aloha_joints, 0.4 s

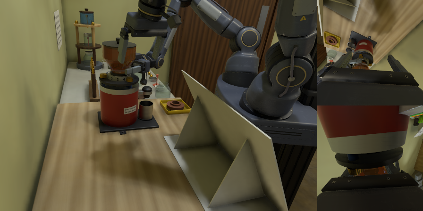R joints 0 58 -1 103 -63 -64 8, 575 18 226, 54 84 0, -84 54 0, 79. L joints -11 16 -7 99 -7 54 -42, 481 182 318, 21 -23 -95, 75 67 0, 110. Torso joints 535. Base. Camera 406 836 470, 1 -91 -42, -100 -5 7
[-0.194, 0.273, -0.114, 1.734, -0.121, 0.936, -0.730, 1.00, 0.000, 1.005, -0.023, 1.789, -1.097, -1.118, 0.132, 0.72, 0.535, 0.000, 0.000, 0.000]

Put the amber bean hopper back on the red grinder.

[-0.194, 0.273, -0.114, 1.734, -0.121, 0.936, -0.730, 1.00, 0.003, 1.017, -0.024, 1.785, -1.098, -1.123, 0.126, 0.69, 0.535, 0.000, 0.000, 0.000]
